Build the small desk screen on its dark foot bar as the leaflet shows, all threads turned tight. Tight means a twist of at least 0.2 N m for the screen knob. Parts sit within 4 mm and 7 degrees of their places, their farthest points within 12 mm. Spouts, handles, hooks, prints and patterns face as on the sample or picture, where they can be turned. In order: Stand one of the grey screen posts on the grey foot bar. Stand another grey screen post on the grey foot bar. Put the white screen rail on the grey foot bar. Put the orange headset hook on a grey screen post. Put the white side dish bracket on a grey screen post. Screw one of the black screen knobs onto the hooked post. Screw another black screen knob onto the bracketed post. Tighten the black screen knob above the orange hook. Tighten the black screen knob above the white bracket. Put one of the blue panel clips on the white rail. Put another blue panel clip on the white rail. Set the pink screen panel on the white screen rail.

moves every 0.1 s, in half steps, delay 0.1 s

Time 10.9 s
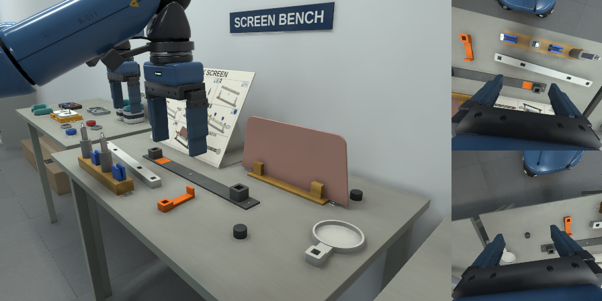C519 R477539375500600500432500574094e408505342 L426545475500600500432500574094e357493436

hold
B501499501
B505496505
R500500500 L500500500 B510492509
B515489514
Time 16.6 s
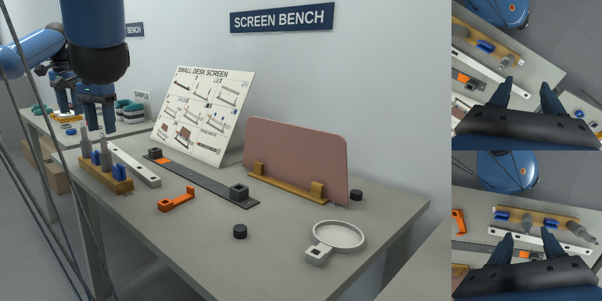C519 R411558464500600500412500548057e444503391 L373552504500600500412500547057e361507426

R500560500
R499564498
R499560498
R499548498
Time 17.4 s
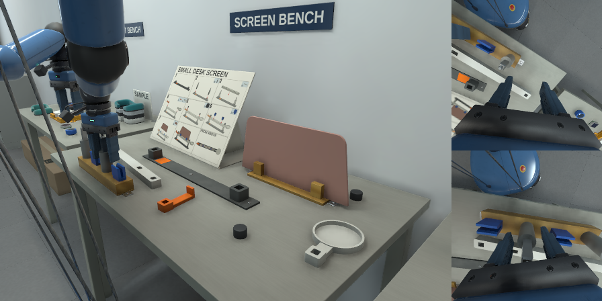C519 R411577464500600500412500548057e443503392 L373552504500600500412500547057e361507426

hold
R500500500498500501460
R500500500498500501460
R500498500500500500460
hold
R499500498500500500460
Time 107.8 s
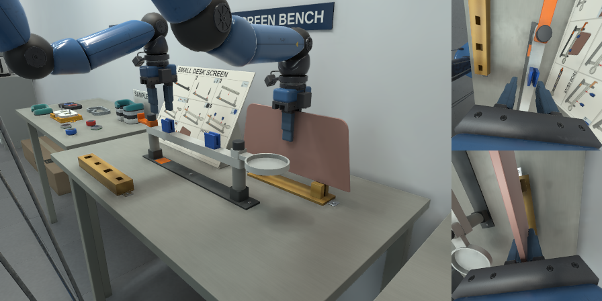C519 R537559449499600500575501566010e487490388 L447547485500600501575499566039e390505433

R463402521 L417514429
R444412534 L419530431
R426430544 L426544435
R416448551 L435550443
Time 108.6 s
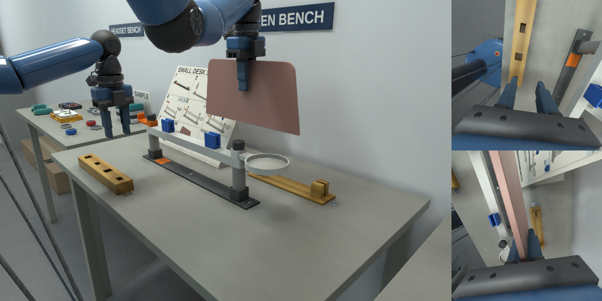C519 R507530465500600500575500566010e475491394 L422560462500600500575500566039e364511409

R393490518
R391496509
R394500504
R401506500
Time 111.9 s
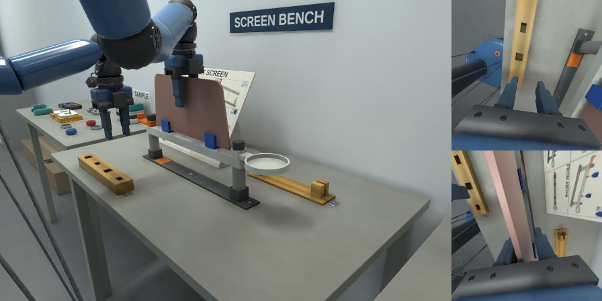C519 R470541469500600500575500566043e457497391 L422560462500600500575500566039e363511408

hold
R500496497
R503484497504500499500
R504468499511500498500
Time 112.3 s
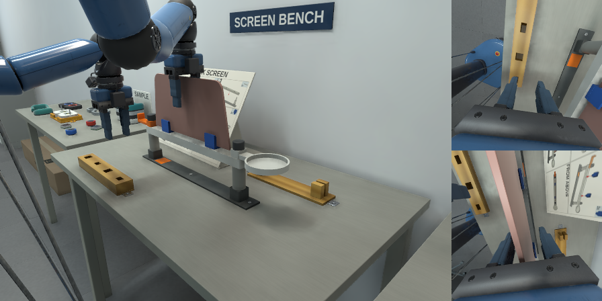C519 R470540469500600500575500566050e457497391 L422560462500600500575500566039e363511408

R509444497520502498500
R511422495526502495500
R513412493530502494500
R514410489531504495500
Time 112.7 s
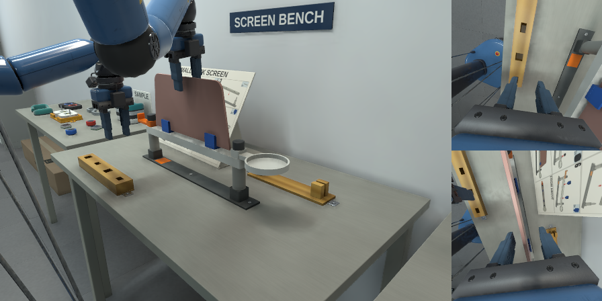C519 R472526468503598517575487564050e457500387 L422560462500600500575500566039e363511408

R522416482530508494500
R532426476530510494500
R539444466527510494500
R542460460523512495500
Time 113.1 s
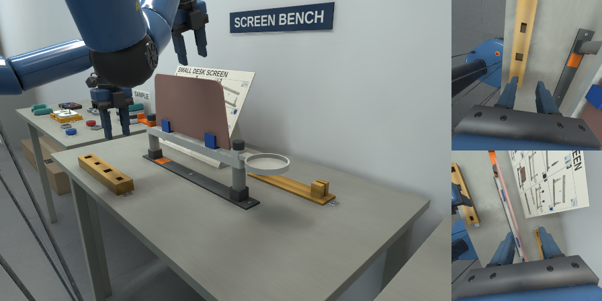C519 R477509464509591539578469555050e458503380 L422560462500600500575500566039e363511408

R534474469516510496500
R522486479509506497500
R510496490
hold
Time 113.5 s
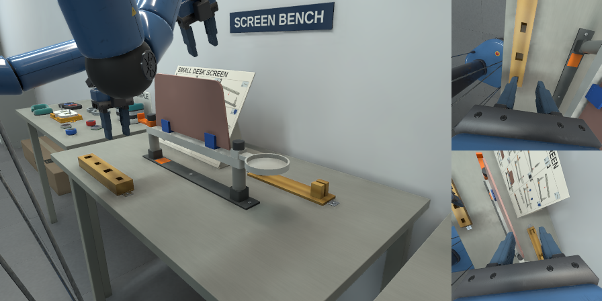C519 R484504457514587548580462546050e458506372 L422560462500600500575500566039e363511408

hold
hold
hold
hold
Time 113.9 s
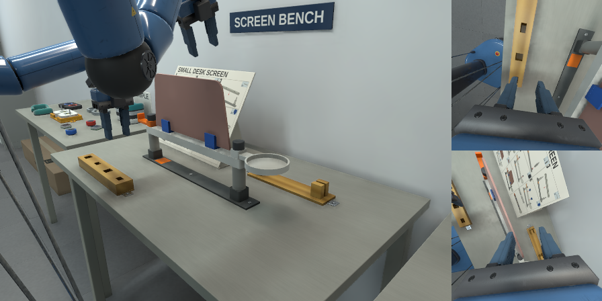C519 R484504457514587548580462546050e458506372 L422560462500600500575500566039e363511408

hold
hold
hold
hold
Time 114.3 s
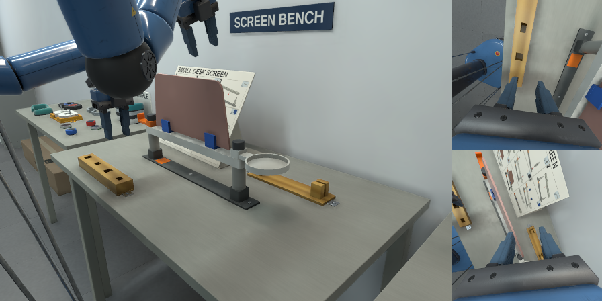C519 R484504457514587548580462546050e458506372 L422560462500600500575500566039e363511408

R500498500
hold
hold
hold
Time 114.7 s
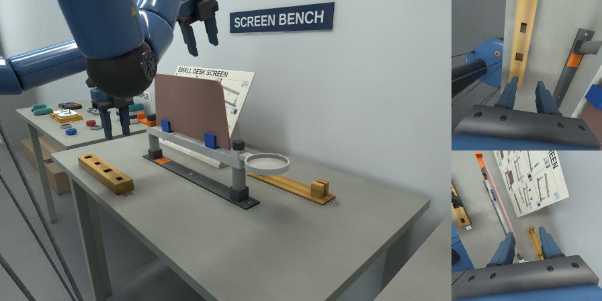C519 R484504457514587548580462546050e459506372 L422560462500600500575500566039e363511408

done
